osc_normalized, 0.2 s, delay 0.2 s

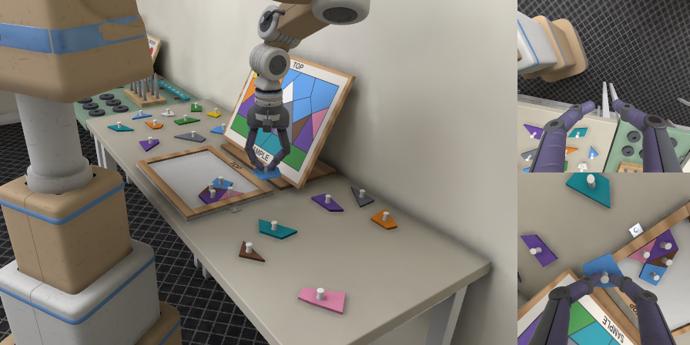R 283 -341 82, 0 0 -100, -37 93 -1, 7, tips 0 -11 146, 0 13 146. L 270 410 171, 0 0 -100, 26 97 0, 25, tips 0 21 146, 0 -21 146. Base. Camera -551 -731 528, 80 39 -45, 45 -89 2

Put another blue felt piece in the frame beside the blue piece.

[0.030, 0.113, -0.007, -0.001, -0.001, -0.226, 1.00, 0.000, 0.000, 0.000, 0.000, 0.000, 0.000, 0.000, 0.002, -0.001, 0.000, 0.000, 0.000, 0.60, 0.000, 0.000, 0.000, 0.000, 0.000, 0.000, 0.000, 0.000, 0.000]
